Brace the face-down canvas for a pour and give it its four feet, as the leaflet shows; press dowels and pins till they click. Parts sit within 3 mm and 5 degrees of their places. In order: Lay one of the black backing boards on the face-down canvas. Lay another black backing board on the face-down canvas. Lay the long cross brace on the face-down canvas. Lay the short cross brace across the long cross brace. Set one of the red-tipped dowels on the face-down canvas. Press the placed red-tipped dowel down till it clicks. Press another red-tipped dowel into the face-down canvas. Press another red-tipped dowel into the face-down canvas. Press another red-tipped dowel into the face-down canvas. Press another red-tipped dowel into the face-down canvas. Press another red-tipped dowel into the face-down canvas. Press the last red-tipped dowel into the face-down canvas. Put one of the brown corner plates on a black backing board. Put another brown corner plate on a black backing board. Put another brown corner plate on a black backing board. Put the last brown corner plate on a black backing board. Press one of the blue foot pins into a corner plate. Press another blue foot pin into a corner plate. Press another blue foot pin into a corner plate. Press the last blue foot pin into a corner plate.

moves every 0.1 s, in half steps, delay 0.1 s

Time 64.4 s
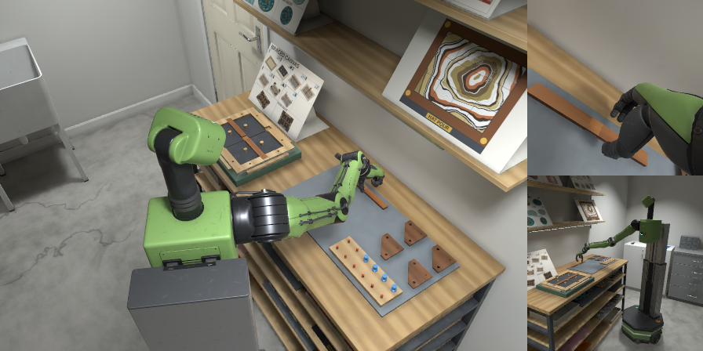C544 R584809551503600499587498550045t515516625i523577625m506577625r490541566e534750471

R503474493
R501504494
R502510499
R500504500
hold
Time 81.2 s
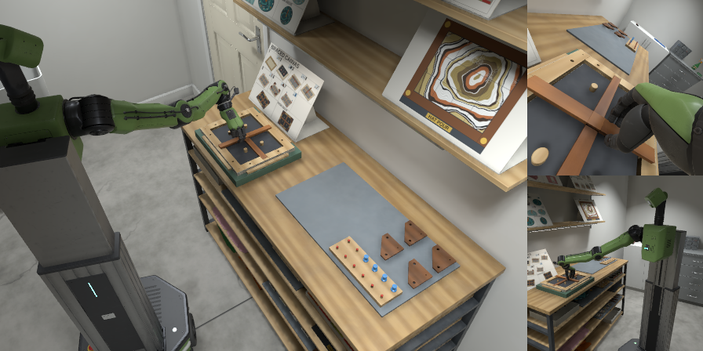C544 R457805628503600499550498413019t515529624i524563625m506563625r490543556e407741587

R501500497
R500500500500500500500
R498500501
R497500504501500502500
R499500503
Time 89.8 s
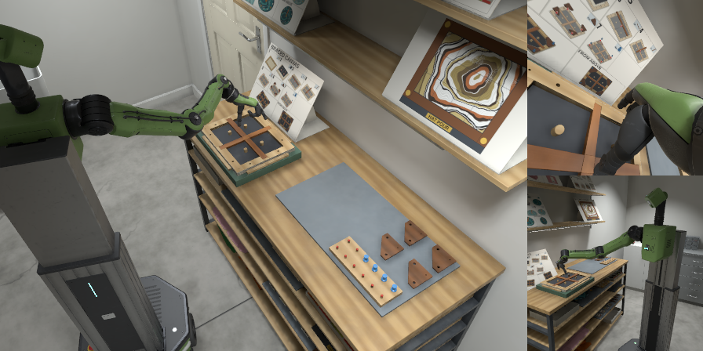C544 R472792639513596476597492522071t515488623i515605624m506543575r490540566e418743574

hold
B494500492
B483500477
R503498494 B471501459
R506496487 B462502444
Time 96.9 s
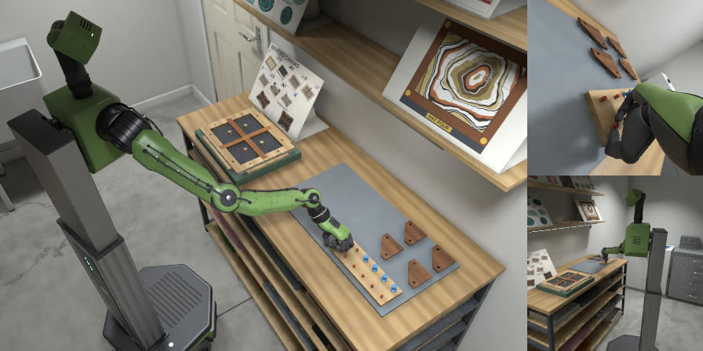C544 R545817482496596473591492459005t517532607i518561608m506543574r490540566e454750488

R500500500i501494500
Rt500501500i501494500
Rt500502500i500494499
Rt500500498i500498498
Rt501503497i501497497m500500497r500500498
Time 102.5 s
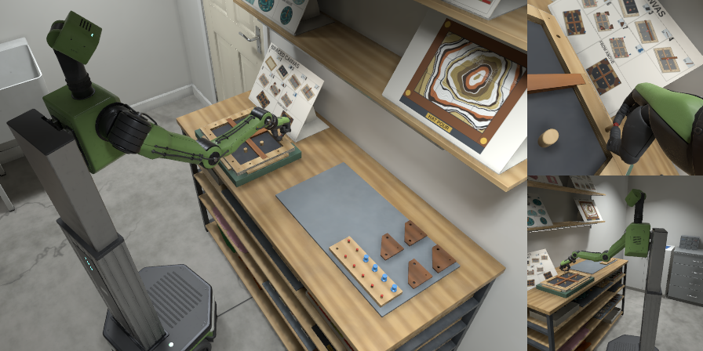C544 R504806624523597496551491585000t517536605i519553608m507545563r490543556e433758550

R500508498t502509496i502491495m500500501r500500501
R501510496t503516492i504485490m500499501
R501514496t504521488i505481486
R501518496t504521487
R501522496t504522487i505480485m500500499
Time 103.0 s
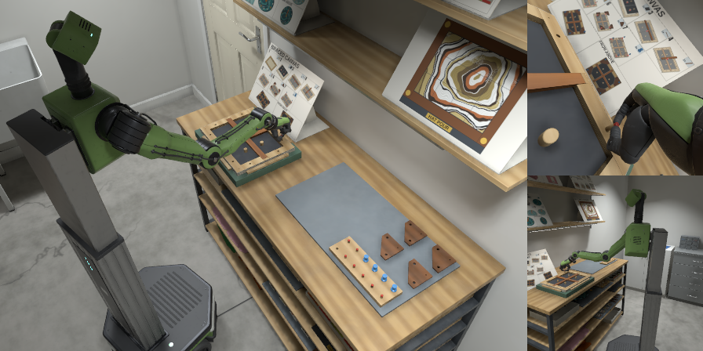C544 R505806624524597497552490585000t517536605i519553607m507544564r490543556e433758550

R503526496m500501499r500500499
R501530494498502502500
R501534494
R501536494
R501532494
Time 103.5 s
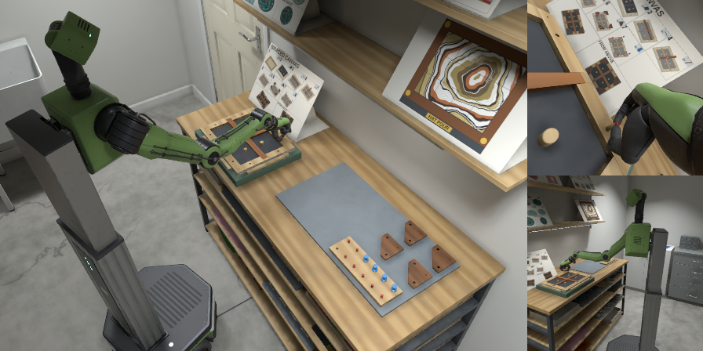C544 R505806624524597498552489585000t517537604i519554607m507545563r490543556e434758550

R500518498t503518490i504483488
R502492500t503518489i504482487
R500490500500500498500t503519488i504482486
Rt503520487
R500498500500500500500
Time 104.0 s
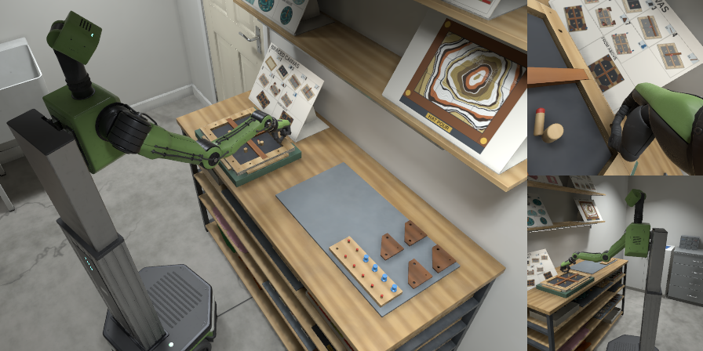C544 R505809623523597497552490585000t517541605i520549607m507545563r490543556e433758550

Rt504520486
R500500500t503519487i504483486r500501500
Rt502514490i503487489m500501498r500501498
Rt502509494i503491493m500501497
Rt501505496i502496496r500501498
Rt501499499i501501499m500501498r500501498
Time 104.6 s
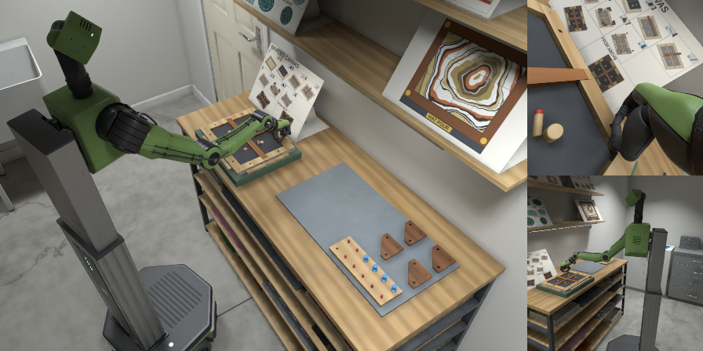C544 R505809623523597497552491585000t517541605i519550607m507546560r490544554e433758550

R500492500t500498500i500502500m500499501r500500501
R500482500t500498500m500498504r500499503
R500472500m500498506r500498505
R500462500t501506497i501494496m500499506r500498505
R494450501t502514491i503487490
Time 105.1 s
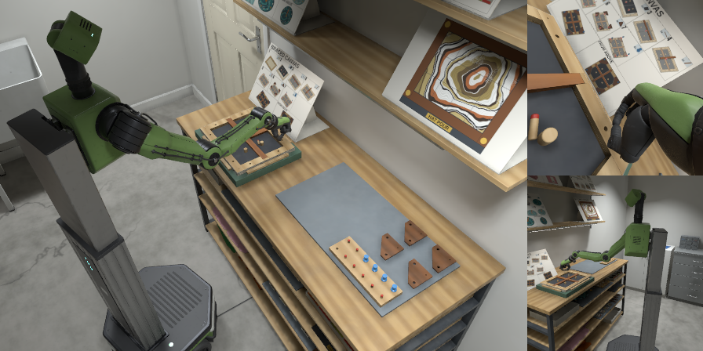C544 R505803623523597497552491585000t517539604i521551607m507544565r490542558e433758550

R485442504502500502500t503519487i503483486m499500500r500501500
R460456508505500505500t503515490i502487490m500500497r500501497
R432480512511500510500t503510493i503490493
R414496510512502512500t502506496i501494496m500500497r500501498
R410498505514502514500t501501499i501499499m500501497r500501498
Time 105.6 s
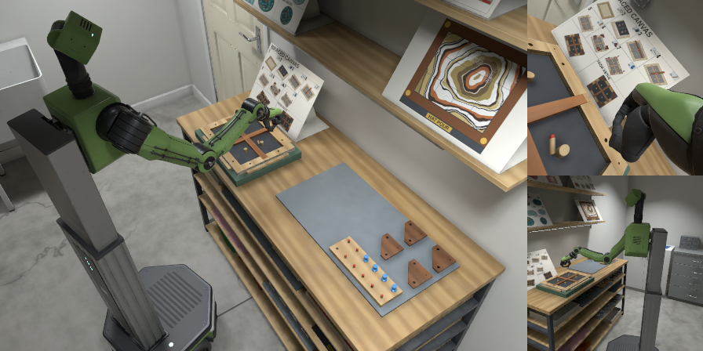C544 R491794626518598503553488584000t517540604i520550606m507544563r490543556e425764548

R413496502514504514500t500497501i500503501r500501498
R419492499512504514500t500497501m500500501r499500500
R448494499509502509500m500499504r500499503
R480498499t501506497i501494497m500499505r500498504
R496500501500500502500t503515492i503486491
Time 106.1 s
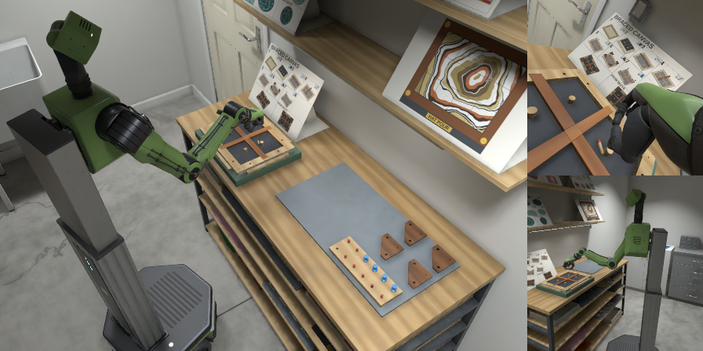C544 R474792626509599513556485581000t517538604i520553607m506544564r490543557e414770546

Rt500500502i499502502m500499509r500498509
Rt500498501i499503502m500500506r500499506
Rt507500502i499511507m500500510r500499506
Rt528514501i498530514m499503525r500499513
Rt541530493i501568506m497540551r498515542
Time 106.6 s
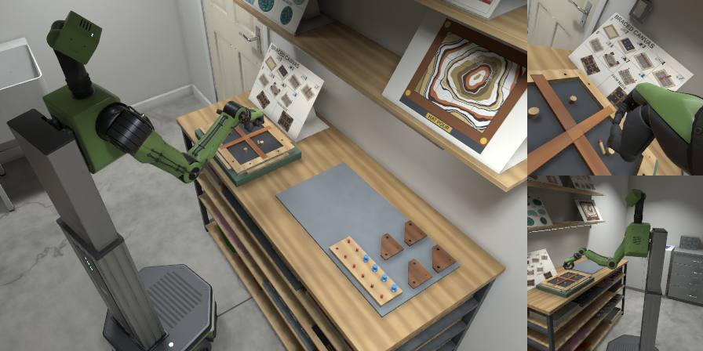C544 R474792626508599512556485581000t521539606i519558611m507543576r490540566e414770546

Rt538543480i506577486m497593536r494563552
Rt518548469i509558476m499600507r493602520
Rt499538474i507525482r495588491
Rt492524481i503505495r499537485
Rt494508495i498492508r500507494
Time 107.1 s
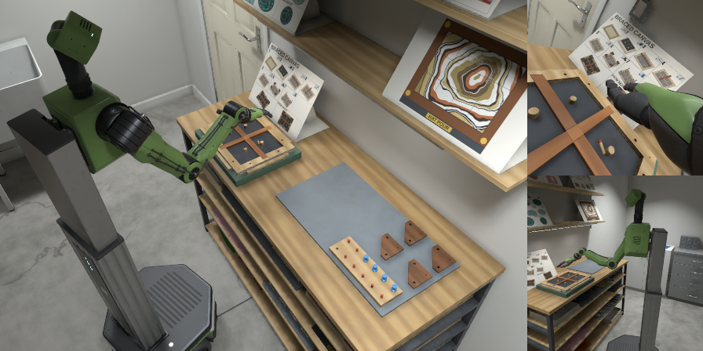C544 R474792626508599512556485581029t560600575i527642599m504647609r483639603e414770546

Rt497492506i492467523m500469516r501482512
Rt493476514i491436526m500418508r503439514
Rt482462512i494428516m502404475r506408484
Rt470454501i498446503m502431454r506424452
Rt474466494m502474463r504464450
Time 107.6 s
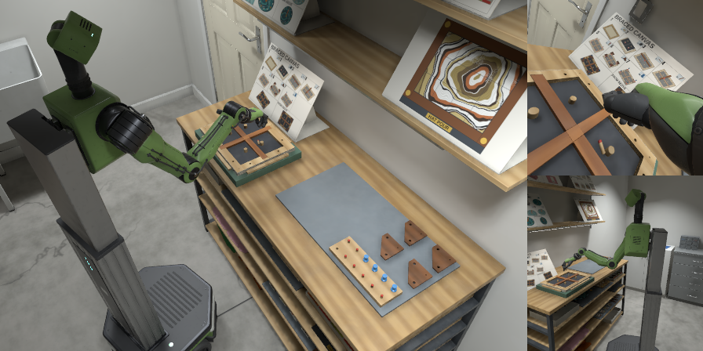C544 R474792626508599512556485581000t540567587i517563628m505548593r489546594e414770546

Rt482478494i500490498m501495486
Rt493492498i500496499m500499493r500500492
R500502500t498497499m500500495
R500516502t498498499i500495498m500500496
R500532502
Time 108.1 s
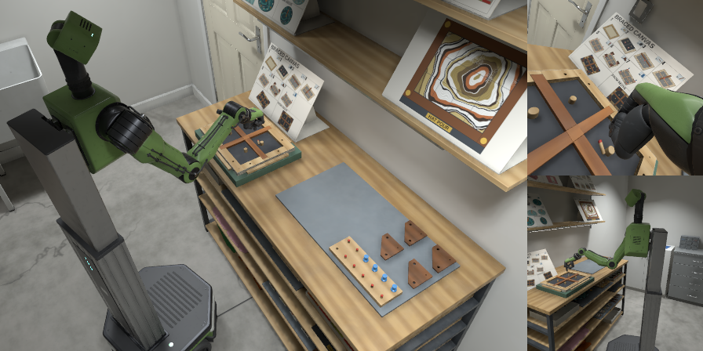C544 R474794626508599512556485581000t523545581i517551625m506543575r490540566e413770546

R500528500
R500512500i500497499
hold
R500500500
hold
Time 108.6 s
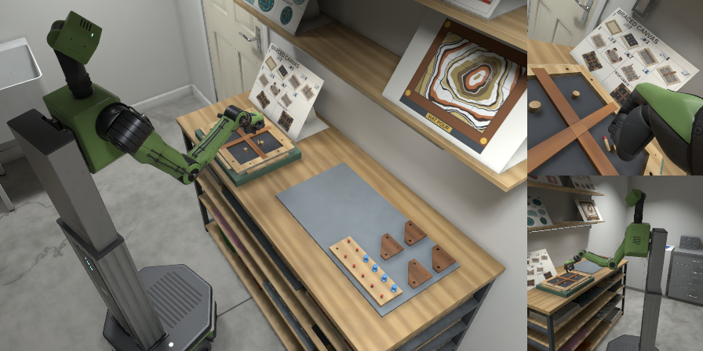C544 R474797626508599512556485581000t521544580i517546624m506543575r490540566e413771545

R500510500
R500522500i500501500
R500528500
R500530500500502500500i500500501
R500528498i500499500
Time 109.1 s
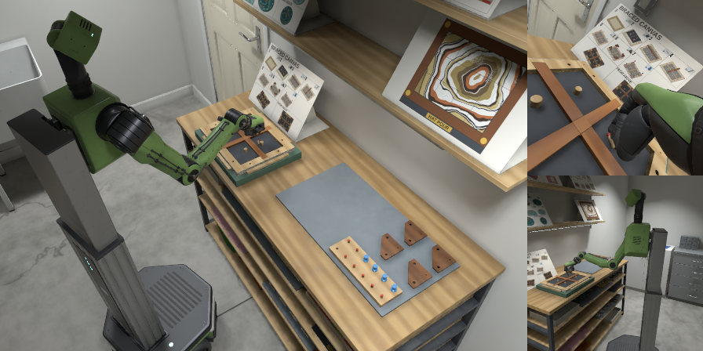C544 R474802626508599512557485581000t521544580i518546624m506543575r490540566e412771545

R500524500
R500516500i500499500
R500512500i500501501
Ri500502501
R498502500
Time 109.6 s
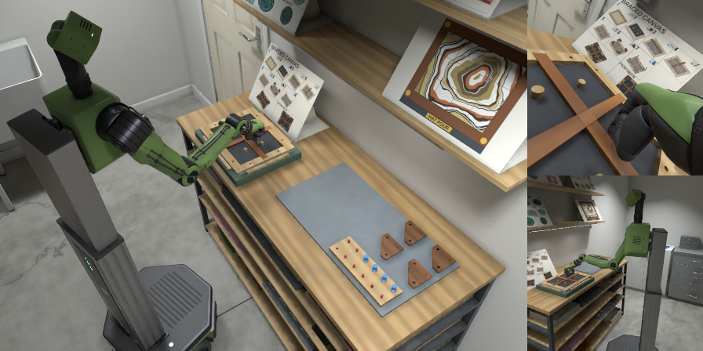C544 R474807626508599512557486581000t521544580i518546624m506543575r490540566e412772544

hold
hold
R504500503
R510500503
R512500504500502500500
R509500505
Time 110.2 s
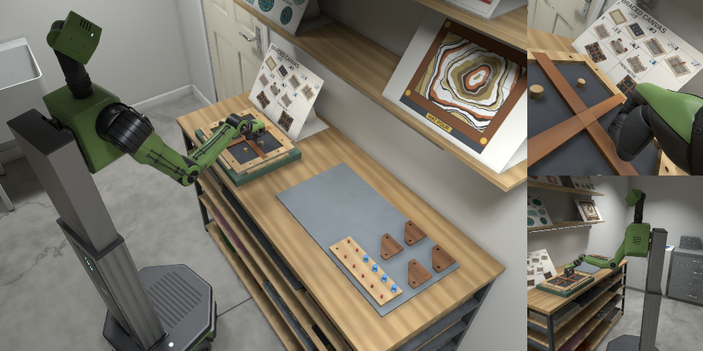C544 R475807626509599512557485581000t521544580i518548625m506543575r490540566e413772544

R509498505
R510498503500502500500
R510500503
R510500503
R512500504
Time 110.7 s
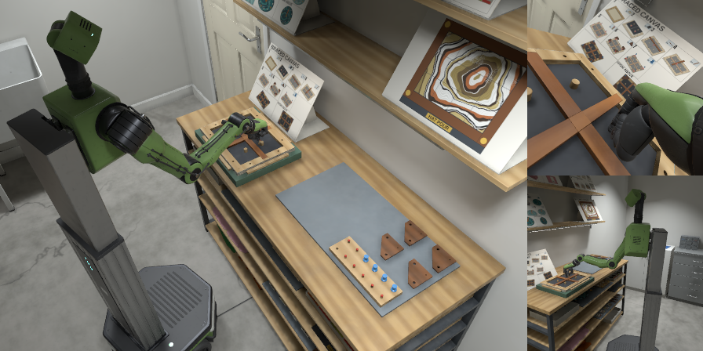C544 R478807628508599512559486580000t521544580i518548625m506543575r490540566e415770545

R512500504500502500500
R510500503
R510500503
R510500503
R507498505500502500500
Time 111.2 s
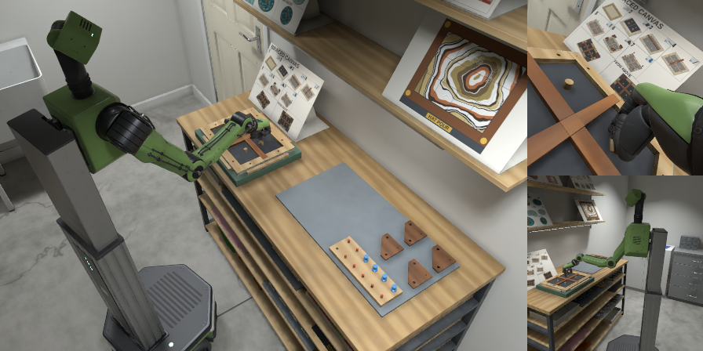C544 R481808629509599511559486579000t521544580i518548625m506543575r490540566e417769546

R502496502
R496494497500500500500
R494486497
R496474499
R498464500
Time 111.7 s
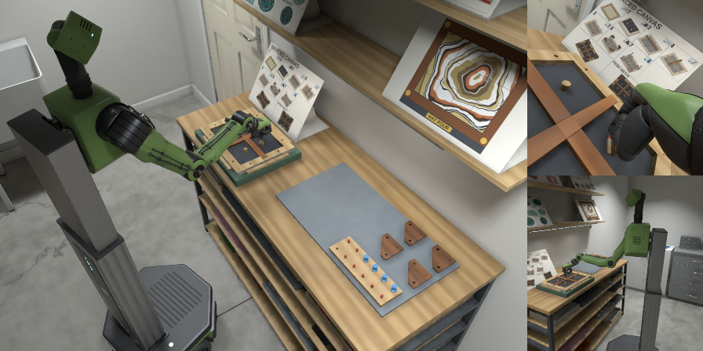C544 R481806629509599512560486579000t521544580i518548625m506543575r490540566e418768547

R500460500
R500474500
R500492502500500500500
hold
R500500500
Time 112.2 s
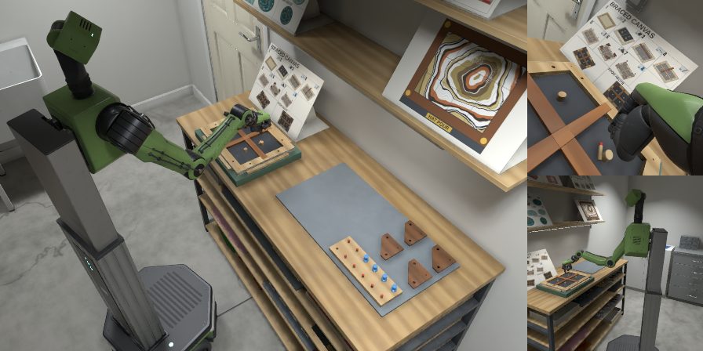C544 R481799629509599512560485579000t521544580i518548625m506543575r490540566e418768547

R500498500
R500488498
R503478496
R510474487500504502500
R520476473499510504500
R534486448497518506500
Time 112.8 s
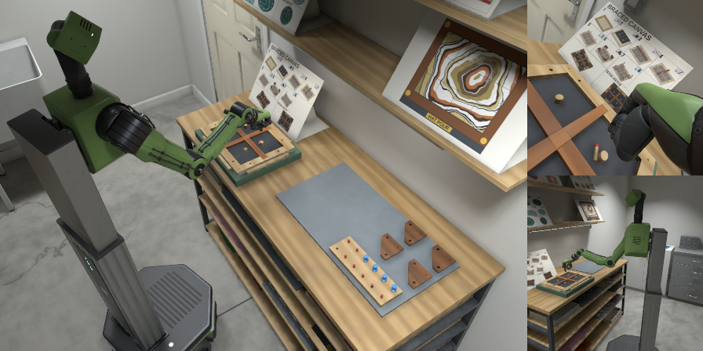C544 R482794627508599511562486577000t521544580i518548625m506543575r490540566e420768546

R547496426495526505500
R553502415495530507500
R553504411495532507500
R553502409495534507500
R550500406495536507500
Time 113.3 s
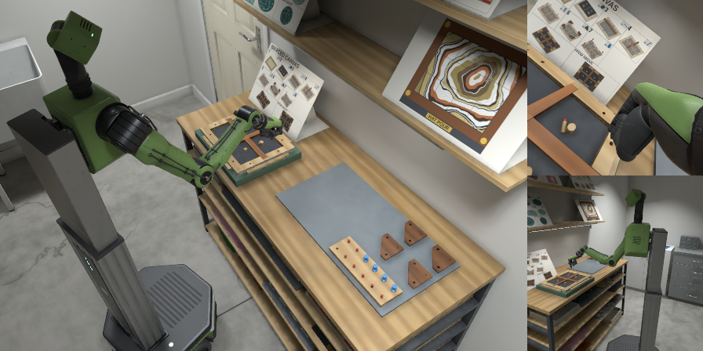C544 R494793608505600507578492562000t521544580i518548625m506543575r490540566e427769536

R548500406495536507500
R546500408493534505500
R541500409493534505500
R539498413493536505500
R535498414493536505500
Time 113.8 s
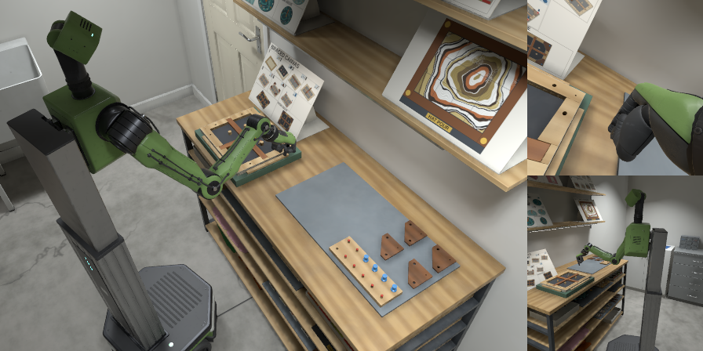C544 R506794583500600501595500532000t521544580i518548625m506543575r490540566e436769522

R533500414493536505500
R528500415493536505500
R526500417493536503500
R524498419493534503500
R521498422492534503500
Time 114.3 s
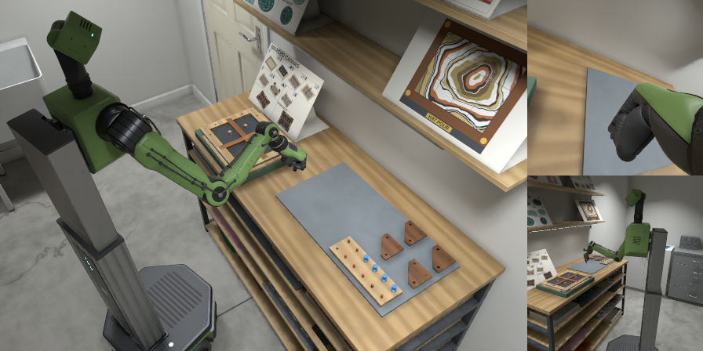C544 R514794557495600497600505495000t521544580i518548625m506543575r490540566e443764507

R519500424492536503500
R517500426492536503500
R515500425492536503500
R512498427492536501500
R510498429492536501500
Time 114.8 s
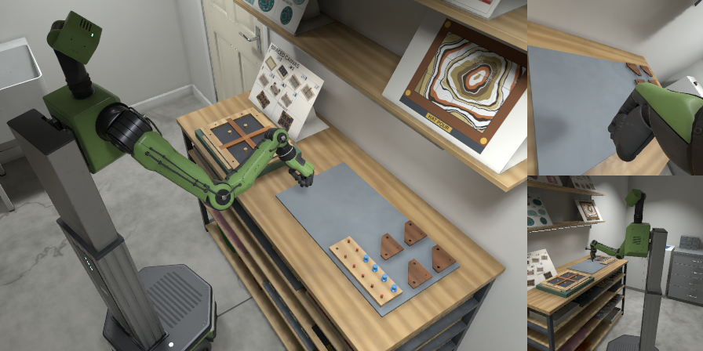C544 R519794537490599493592507461000t521544580i518548625m506543575r490540566e448760500

R508500430492536503500
R506500432492534501500
R505498434492534501500
R503498434492536501500
R501498436490536501500
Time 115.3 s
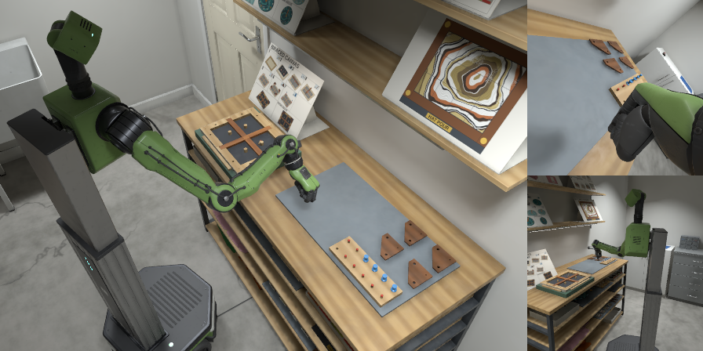C544 R521794518485598489574504432000t521544580i518548625m506543575r490540566e451756494

R499500435490534501500
R499500437490534499500
R497498439490534499500
R494498443490532499500
R495498463494520499500
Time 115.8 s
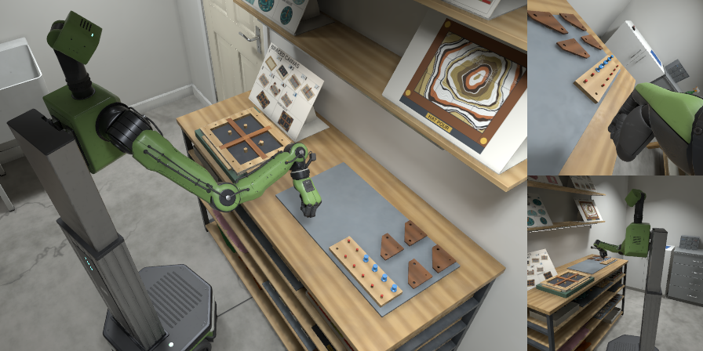C544 R520794503482598487550497414000t521544580i518548625m506543575r490540566e453753491

hold
hold
R500498500500500500500
hold
R500500500
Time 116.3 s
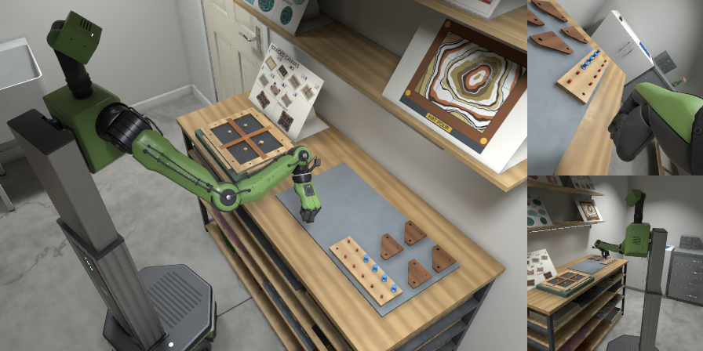C544 R520793498481597486542495409000t521544580i518548625m506543575r490540566e454752490

Rt500500507i499509502
Rt498492529i497523504
Rt495468543i497544503
Rt495449534i499546499
Rt496455515i500539495
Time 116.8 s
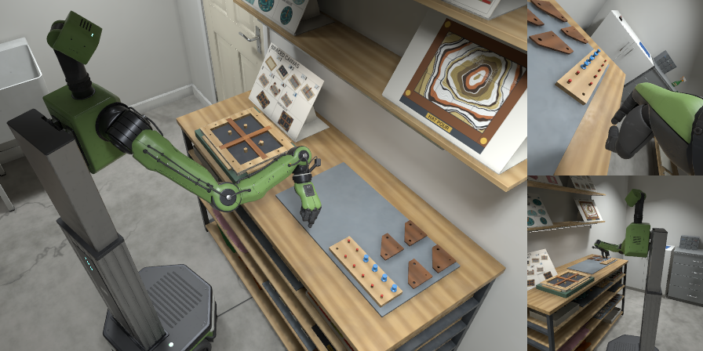C544 R520793498481597486542495409031t517517623i515584629m506543575r490540566e454752490

Rt498471500
hold
Rt500494499
hold
B500500502
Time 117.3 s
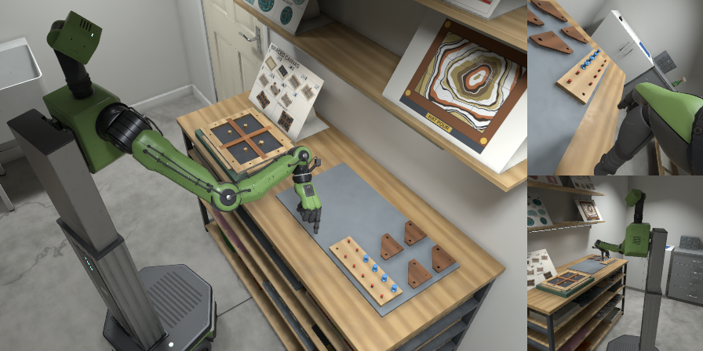C544 R520793498481597486542495409071t515487623i515604624m506543575r490540566e454752490

B499500509
B497500520
B496500531
R498498502 B495500540
B494500549
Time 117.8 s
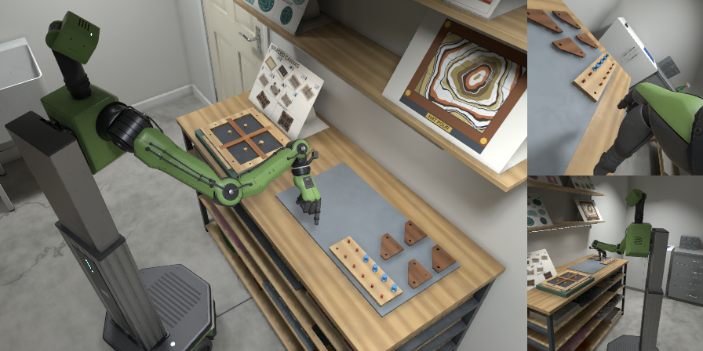C544 R521793513483597484550495414071t515488623i515604624m506543575r490540566e456752499

R498500501 B493500557
R498500501 B492500564
B492499570
R499498502 B491499574
B491499576
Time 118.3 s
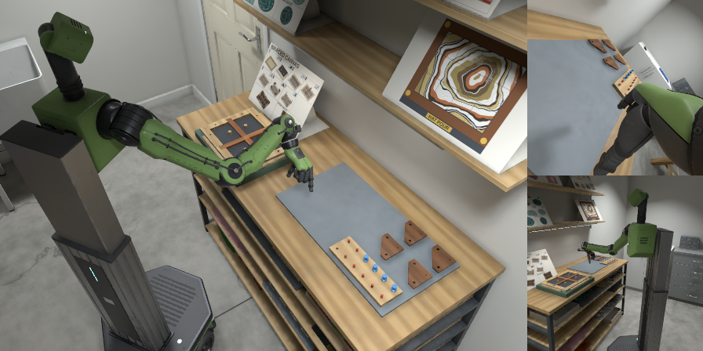C544 R515793554487597480571495429071t515488623i515604624m506543575r490540566e456752524

B491499576
B491499576
B492499574
B492499570
B493499565
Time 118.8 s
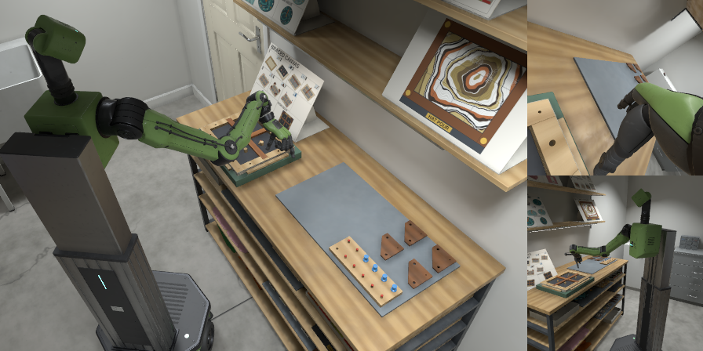C544 R496793595493597477588495452071t515488623i515604624m506543575r490540566e448752550

B494499558
B495499550
B495499542
R500500500 B497499531
R502500499 B498499520
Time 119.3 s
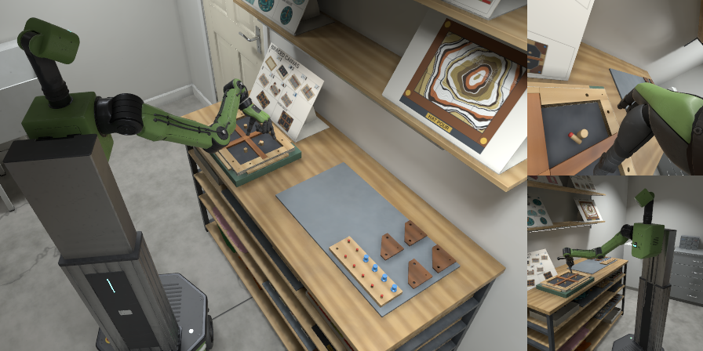C544 R480793617497597477594495468071t515488623i515604624m506543575r490540566e441752563

B500499510
R502500499
hold
hold
hold
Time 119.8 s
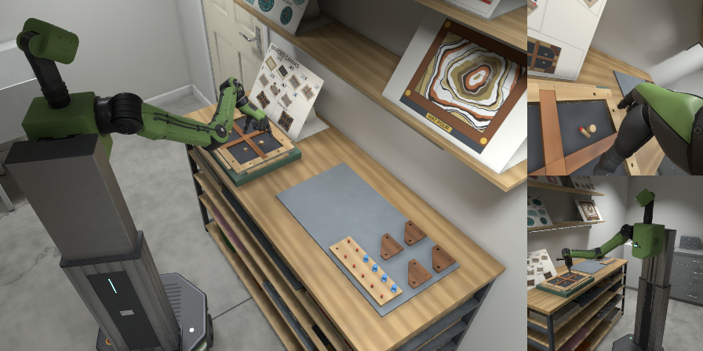C544 R478793620498597476595495470071t515488623i515604624m506543575r490540566e439752566

hold
hold
hold
R500526500501510502500t500502501i500497501 B500500500
R500550500503518505500t500511501i500489501
R498554501502514503500t500512501i500488501
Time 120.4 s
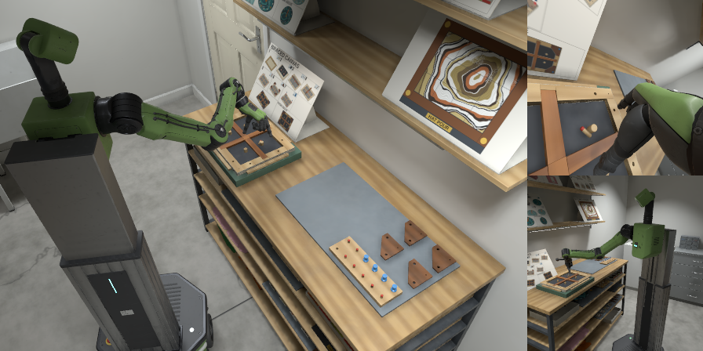C544 R478795620497597477594495467071t515488623i515604624m506543575r490540566e439752567

R498542501504506502500t500513501i500489498
R499524498503502501500i500489489
Rt500504499i501487482
Rt500501497i501490485
Rt500505493i501491492
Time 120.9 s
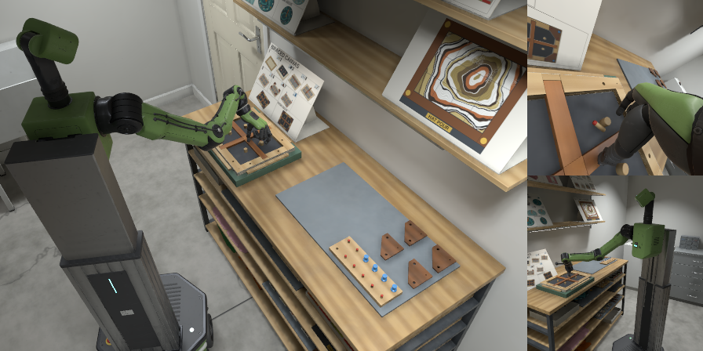C544 R478805620493598479592498461043t515503625i516579612m506543575r490540566e436753569

Rt500510486i501490498
Rt500511484i501488500
Rt501510488i501495500
Rt501510494i500495500
Rt501510498i500497500
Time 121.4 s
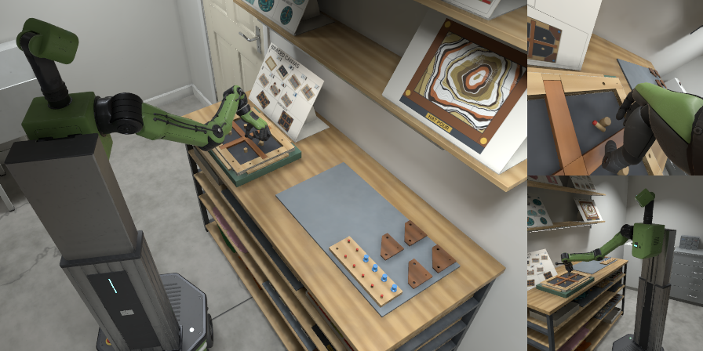C544 R478805620493598479592498461023t516517608i517567608m506543575r490540566e436753569

Rt501511499
Rt500505500
Rt500503498i501492497m500500498r500500498
Rt501500500i500499500m500501500r501500500
Rt501502500r500500501
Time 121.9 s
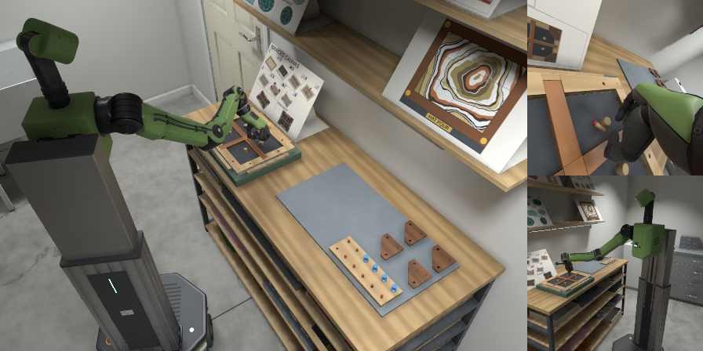C544 R478805620493598479592498461010t517528606i518563608m506543574r490540566e436753569

R503502508501500502500t500500501m500500501r500500501
R508506519505498504500t500502500
R510514522505498504500
R508522519505498504500
R505524511505498504500
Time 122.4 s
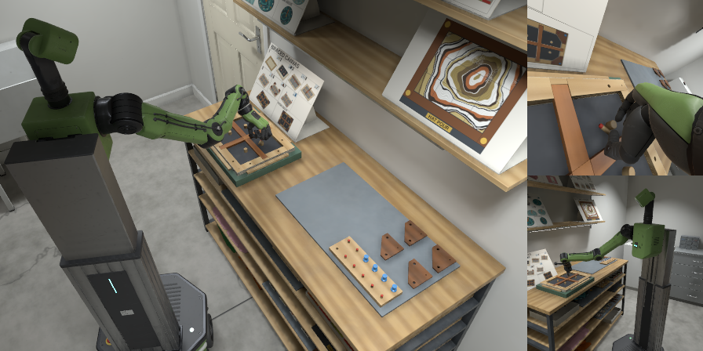C544 R479806623491598482592501461008t517530606i518563608m506543574r490540566e435752571

R502520506
R500516500
R499514498
hold
hold
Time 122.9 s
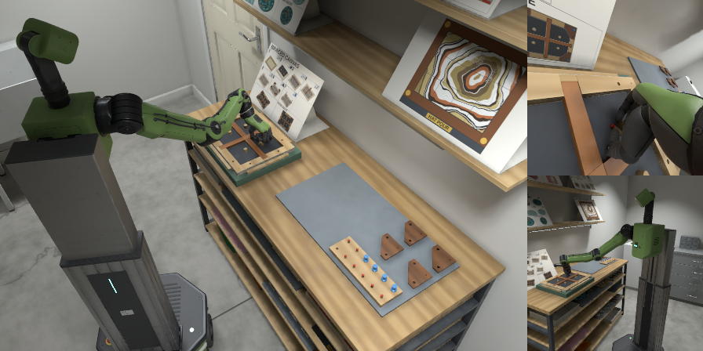C544 R480812625489598484593504462007t518531606i518563608m506543574r490540566e434752573

R500502500500500500500t500501500i500498500
Rt500505500i501495500
hold
Ri501495500
Rt500502500i500495500
Ri500495500
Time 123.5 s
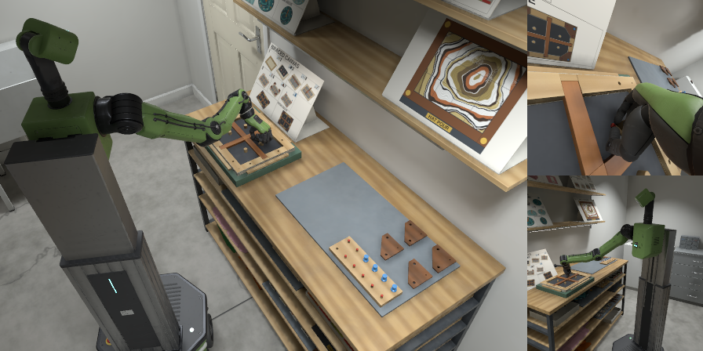C544 R480812625489598484593504462000t518535606i519558608m506543574r490540566e434752573

R498500501t500502500i500496500
Rt500498500i500500501
Rt500500499i500499499m500500499r500500499
Rt501502498i501497498m500500497r500500497
Rt501504498i501496498
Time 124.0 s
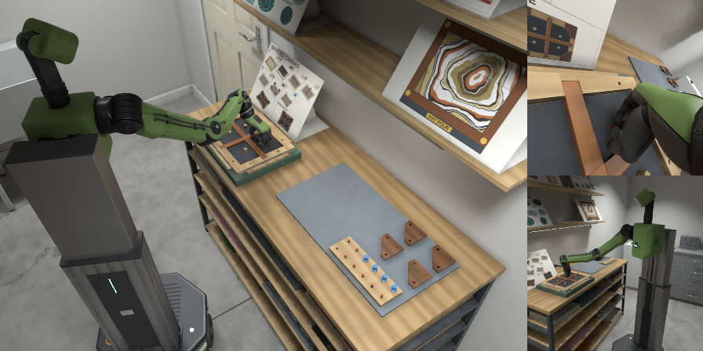C544 R480812625489598484593504462000t517535606i519555608m506543574r490540566e434752573

R500498500m500500497r500500497
R500494500t500503499m500500497r500500497
R500488500t500502499i500498499m500500497
R500484500499500498500m500500497r500501498
R500482500m500501498
